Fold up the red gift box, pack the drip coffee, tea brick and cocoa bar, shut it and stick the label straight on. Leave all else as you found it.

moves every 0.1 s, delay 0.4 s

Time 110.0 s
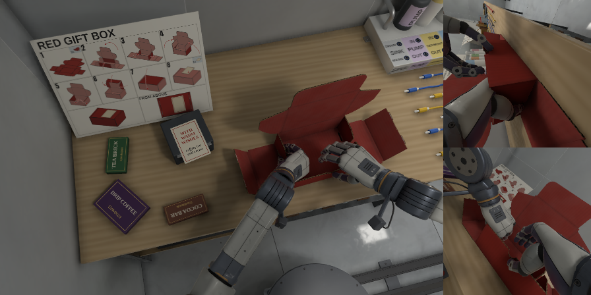C568 R574709318470591530437458565041t515520624i521576625m504577625r487577621l472579609e681699267 L548726330478572566403494475000t514462624i517449624m507450626r488452621l472452609e488693228

Rt499501500
Rt499500500
hold
R500501498t499500500
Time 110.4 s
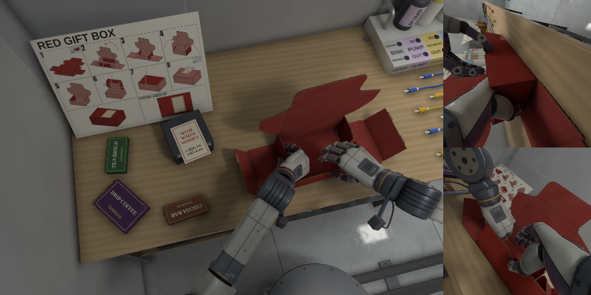C568 R574710318470591530437458565042t515519624i521576625m504577625r487577621l472579609e681699267 L548726330478573565404494475000t514462624i517449624m507450626r488452621l472452609e488693228

R502501491500499500500t499500500
R507493486t499499500
R512478486t500498500
R518468493499497499500t501502500i499499500m500499500r500495500l500495500
R523467502499492499500t502514498i499493499m500496499
R527475513499486498500t501503500i500498500m500499500
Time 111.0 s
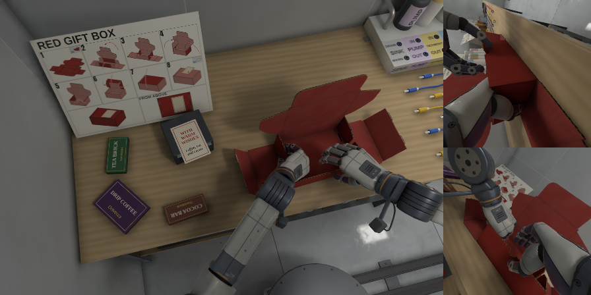C568 R576709315470591530437458565043t514519624i521576625m504577625r487577621l472579609e683699265 L548726330478573565404494474000t514462624i517449624m507450626r488452621l472452609e488693228

R529483521499482498500t501515497i500492499m500495499
R529490526499479497500t499496501i500500501m500497500
R530493529499479497500t500506499i500496499
R530493530499479498500t499492502i500502501
